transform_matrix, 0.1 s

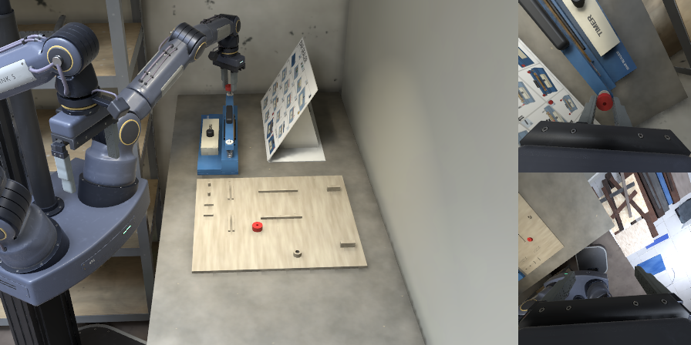R 380 -230 521, 0 0 -100, 0 -100 0, 110. L 68 816 147, 0 0 -100, -98 21 0, 29. Base. Camera 1055 -919 1138, -37 74 -56, 89 45 0
right matrix: 1.000 0.000 -0.002 0.380 0.000 -1.000 -0.001 -0.230 -0.002 0.001 -1.000 0.521; gripper: 0.110
left matrix: -0.210 -0.978 0.003 0.068 -0.978 0.210 0.003 0.816 -0.004 -0.002 -1.000 0.147; gripper: 0.029
base: 0.000 0.000 0.000

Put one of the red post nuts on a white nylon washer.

right matrix: 1.000 0.000 -0.001 0.380 0.000 -1.000 0.000 -0.230 -0.001 0.000 -1.000 0.521
left matrix: -0.210 -0.978 0.003 0.068 -0.978 0.210 0.003 0.815 -0.004 -0.003 -1.000 0.146; gripper: 0.020
